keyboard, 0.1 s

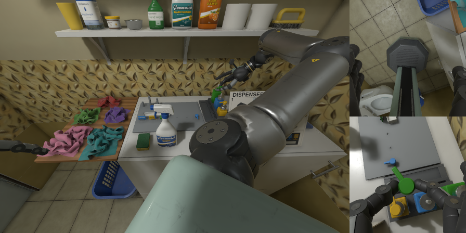R 280 340 632, -64 76 10, 13 -2 99, 19, tips 0 -20 145, 23 79 145, 0 16 146, -23 86 142. L -392 277 102, 0 100 0, 49 0 87, 126, tips 0 76 145, 23 -74 147, 0 -74 147, -23 -74 147. Base. Head -61 42. Camera 1408, 0 68 74, 100 0 0

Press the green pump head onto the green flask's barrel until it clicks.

R> d15 f1 w15 e4 x15 thumb 0 1 -1 index 0 -1 0 middle 0 -2 -1
